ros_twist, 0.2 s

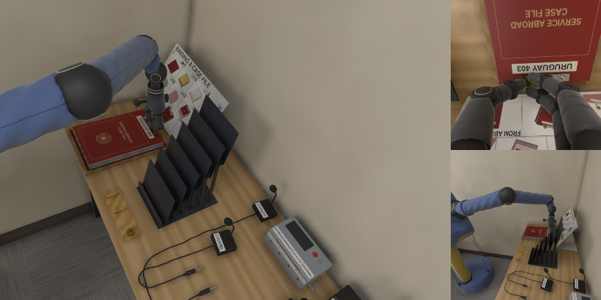R 707 -829 66, -1 0 -100, 90 43 -1, 0, tips 0 -11 173, 15 13 177, -15 10 175. Base. Camera -247 -946 1014, 67 -13 -73, -1 -98 18

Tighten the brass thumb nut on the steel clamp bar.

twist: {linear: {x: -0.002, y: 0.003, z: 0.002}, angular: {x: 0.02, y: 0.01, z: -1.88}}
gripper: {position: 0.000}
thumb: {thumb_x: 0.000, thumb_y: 0.000, thumb_z: 0.000}
index: {index_x: 0.000, index_y: 0.000, index_z: 0.000}
middle: {middle_x: 0.000, middle_y: 0.000, middle_z: 0.000}
cmd_vel: {linear: {x: 0.000, y: 0.000}, angular: {z: 0.00}}
